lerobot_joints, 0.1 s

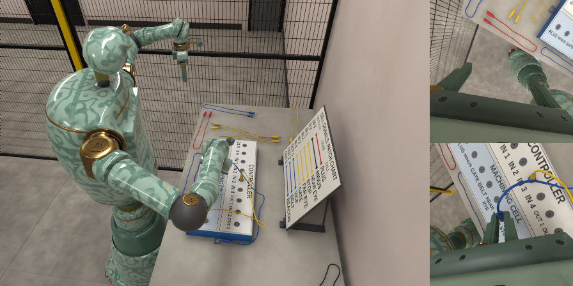R joints 90 46 -100 121 -113 65 -1, 391 -90 165, 5 43 -90, 85 -49 -19, 11. L joints -9 89 36 127 157 -139 92, 302 407 325, 0 0 -100, 0 -100 0, 110. Torso joints 408. Base. Camera 309 -888 1024, 7 74 -67, 99 -12 -2
{"right_j1.pos": 89.8, "right_j2.pos": 46.0, "right_j3.pos": -100.0, "right_j4.pos": 120.6, "right_j5.pos": -112.8, "right_j6.pos": 64.7, "right_j7.pos": -1.3, "right_grip.pos": 10, "left_j1.pos": -9.2, "left_j2.pos": 89.4, "left_j3.pos": 36.0, "left_j4.pos": 126.6, "left_j5.pos": 156.8, "left_j6.pos": -139.1, "left_j7.pos": 91.9, "left_grip.pos": 100, "t1.pos": 408.2, "forward.pos": 0.0, "left.pos": 0.0, "turn_left.pos": 0.0}

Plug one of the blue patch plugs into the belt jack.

{"right_j1.pos": 83.6, "right_j2.pos": 43.5, "right_j3.pos": -98.0, "right_j4.pos": 121.9, "right_j5.pos": -121.4, "right_j6.pos": 52.0, "right_j7.pos": 1.2, "right_grip.pos": 0, "left_j1.pos": -9.3, "left_j2.pos": 89.4, "left_j3.pos": 36.0, "left_j4.pos": 126.6, "left_j5.pos": 156.8, "left_j6.pos": -139.0, "left_j7.pos": 91.8, "left_grip.pos": 100, "t1.pos": 408.1, "forward.pos": 0.0, "left.pos": 0.0, "turn_left.pos": 0.0}
